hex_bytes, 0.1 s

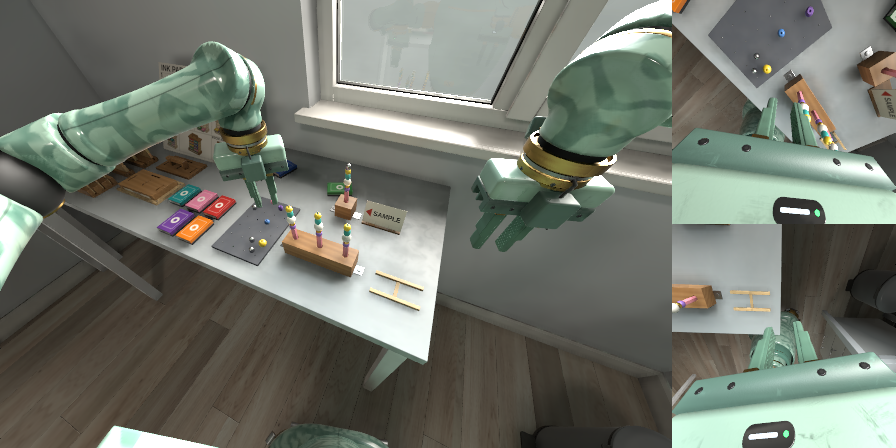R 230 263 204, -1 100 0, 99 1 -14, 26. L -144 308 346, 1 100 1, 96 -1 29, 21. Base. Camera 475, 0 74 67, 100 0 0

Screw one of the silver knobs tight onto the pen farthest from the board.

800800800800800800C248457688CD800800800D4E800800800
